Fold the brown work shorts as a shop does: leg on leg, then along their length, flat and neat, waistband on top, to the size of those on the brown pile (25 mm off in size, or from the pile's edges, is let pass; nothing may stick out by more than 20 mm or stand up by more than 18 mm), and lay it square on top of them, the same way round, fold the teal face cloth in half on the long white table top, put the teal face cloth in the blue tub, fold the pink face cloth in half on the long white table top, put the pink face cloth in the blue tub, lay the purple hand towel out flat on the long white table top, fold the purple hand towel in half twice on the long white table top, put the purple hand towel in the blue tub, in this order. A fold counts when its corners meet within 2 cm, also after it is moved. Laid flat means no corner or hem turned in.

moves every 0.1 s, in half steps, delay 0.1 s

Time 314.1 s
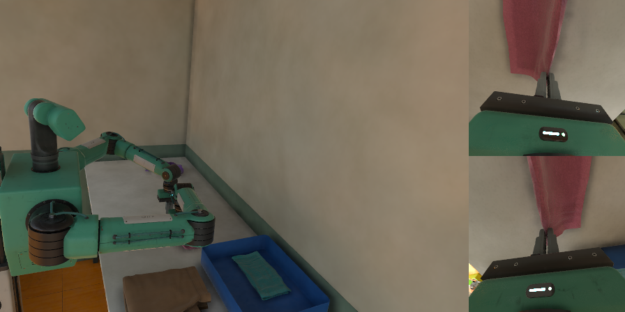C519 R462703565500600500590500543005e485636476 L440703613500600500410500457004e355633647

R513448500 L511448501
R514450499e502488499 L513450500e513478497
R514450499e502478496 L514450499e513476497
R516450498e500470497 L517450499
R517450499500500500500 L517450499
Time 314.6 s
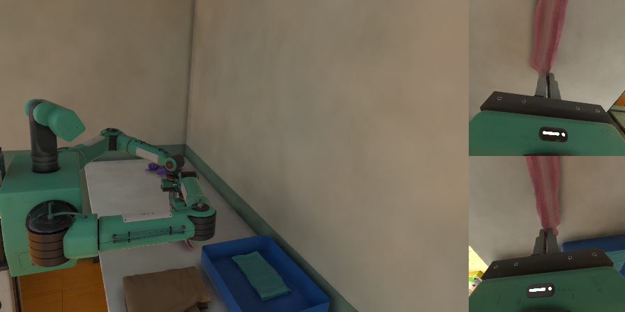C519 R466690566500600500590500543005e485629475 L443689613500600500410500457004e358627646

R517456499 L517454499
R517460499 L516458498
R514466499 L513466497
R510476497 L509476498
R505488496 L503486498
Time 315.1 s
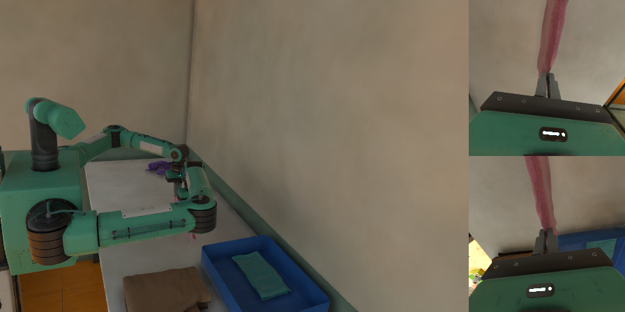C519 R471680566500600500590500543005e485625474 L448680614500600500410500457004e361624645

R500494497
R498498497
hold
hold
hold
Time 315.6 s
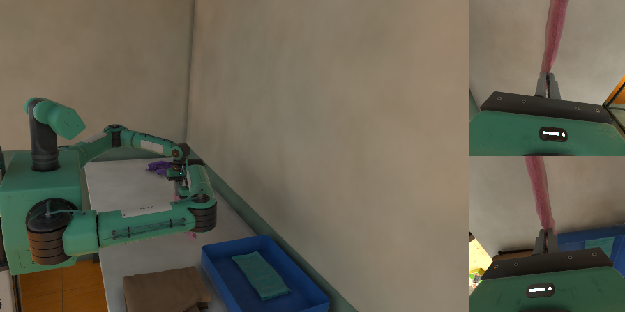C519 R471678566500600500590500543005e485624474 L448678614500600500410500457004e361623645

hold
L499498498
hold
hold
hold
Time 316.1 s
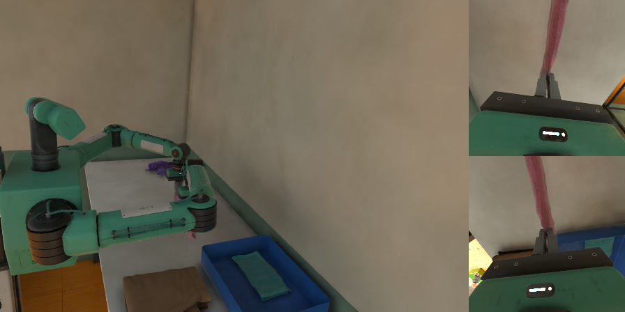C519 R471678566500600500590500543005e485624474 L448678614500600500410500457004e361623645

hold
hold
hold
hold
hold
